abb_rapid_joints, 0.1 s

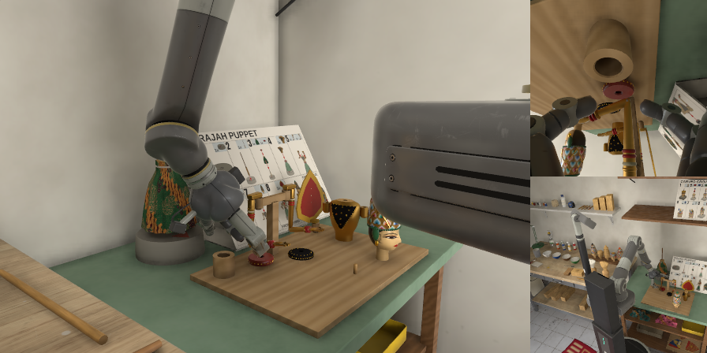R joints -16 58 -1 94 -62 54 42, 620 -8 59, 4 -56 -83, 100 0 5, 55, tips 0 -40 163, 30 122 159, 0 38 165, -30 125 157. Torso joints 824. Base. Camera -54 386 347, 83 -53 -19, -54 -84 0
MoveAbsJ [-15.6,58.5,-0.9,93.9,-62.4,53.9,41.8], vmax, fine, tool0;
g_MoveTo 55.1;
Set_thumb [0.0,-40.4,163.3];
Set_index [30.3,122.4,159.1];
Set_middle [0.0,38.0,165.0];
Set_ring [-30.3,124.6,157.1];
Set_torso [824.2];
Set_base [0.0,0.0,0.0];

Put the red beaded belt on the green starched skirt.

MoveAbsJ [-14.8,60.2,-1.6,93.3,-62.8,52.1,42.5], vmax, fine, tool0;
g_MoveTo 55.9;
Set_thumb [0.0,-40.3,163.3];
Set_index [30.3,125.4,156.2];
Set_middle [0.0,38.3,165.1];
Set_ring [-30.3,125.0,157.1];
